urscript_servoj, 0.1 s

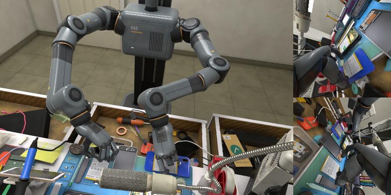R joints 99 36 -122 48 -1 38 77, 773 -42 167, 45 -1 -90, 12 99 5, 31, tips 17 14 113, 27 79 116, 6 44 73, -13 40 65. L joints 72 42 -68 81 36 -89 55, 720 188 152, -3 44 -90, -99 -16 -4, 38, tips 17 -10 117, 27 -84 118, 6 -45 67, -13 -42 59. Torso joints 437. Camera 1085 138 767, -73 -9 -68, -17 98 6
servoj([1.7364, 0.6252, -2.1371, 0.8384, -0.0146, 0.6548, 1.3496]) # right
rq_move(174) # right
set_thumb([0.017, 0.014, 0.113]) # right
set_index([0.027, 0.079, 0.116]) # right
set_middle([0.006, 0.044, 0.073]) # right
set_ring([-0.013, 0.040, 0.065]) # right
servoj([1.2635, 0.7245, -1.1915, 1.4161, 0.6244, -1.5501, 0.9627]) # left
rq_move(154) # left
set_thumb([0.017, -0.010, 0.117]) # left
set_index([0.027, -0.084, 0.118]) # left
set_middle([0.006, -0.045, 0.067]) # left
set_ring([-0.013, -0.042, 0.059]) # left
set_torso([0.437])

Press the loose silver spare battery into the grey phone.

servoj([1.7353, 0.6252, -2.1367, 0.8399, -0.0151, 0.6530, 1.3489]) # right
rq_move(162) # right
set_thumb([0.017, 0.011, 0.112]) # right
set_index([0.027, 0.082, 0.113]) # right
set_middle([0.006, 0.044, 0.075]) # right
set_ring([-0.013, 0.041, 0.066]) # right
servoj([1.2587, 0.8048, -1.1526, 1.5282, 0.6517, -1.5387, 0.8809]) # left
rq_move(133) # left
set_thumb([0.017, -0.004, 0.122]) # left
set_index([0.028, -0.089, 0.125]) # left
set_middle([0.006, -0.045, 0.073]) # left
set_ring([-0.013, -0.041, 0.064]) # left
